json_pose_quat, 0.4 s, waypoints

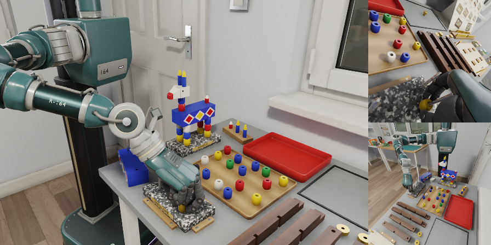R 588 -237 42, 1 0 -100, 95 31 1, 18, tips 15 31 124, 24 64 125, 7 63 125, -10 43 56, -22 42 51. Camera 876 -627 457, -53 74 -41, 82 58 -1
{"arm": {"position": [0.588, -0.237, 0.042], "rotation": [0.001, 0.588, 0.809, 0.003], "gripper": 0.018, "thumb": [0.015, 0.031, 0.124], "index": [0.024, 0.064, 0.125], "middle": [0.007, 0.063, 0.125], "ring": [-0.010, 0.043, 0.056], "little": [-0.022, 0.042, 0.051]}}

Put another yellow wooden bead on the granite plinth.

{"arm": {"position": [0.587, -0.237, 0.043], "rotation": [0.003, 0.588, 0.809, 0.006], "gripper": 0.026, "thumb": [0.015, 0.027, 0.124], "index": [0.024, 0.067, 0.125], "middle": [0.007, 0.067, 0.125], "ring": [-0.010, 0.041, 0.060], "little": [-0.021, 0.041, 0.052]}}
